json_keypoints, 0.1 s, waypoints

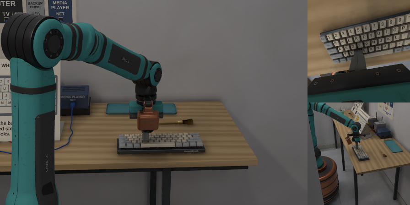R 598 127 811, 0 0 -100, 75 -67 0, 0. Base. Camera -563 -982 1486, 69 64 -33, 68 -73 1
{"arm": {"points": [598.7, 126.7, 931.0, 590.9, 133.3, 811.0, 605.8, 120.0, 810.9]}, "base": [0.0, 0.0, 0.000]}

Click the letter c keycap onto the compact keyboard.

{"arm": {"points": [599.1, 126.0, 930.9, 591.4, 132.7, 810.9, 606.3, 119.4, 810.9]}, "base": [0.4, 0.1, 0.001]}
